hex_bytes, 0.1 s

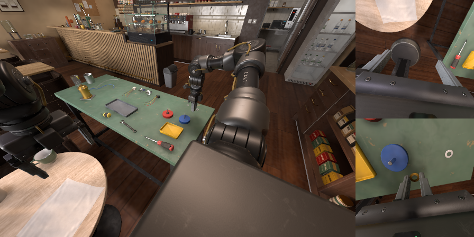R 109 483 645, 0 100 0, 52 0 86, 23. L -309 301 182, 0 100 0, 52 0 86, 110. Camera 572, 0 66 75, 100 0 0

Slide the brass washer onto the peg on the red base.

8DD7B0800800800800FFF800801800800800800000
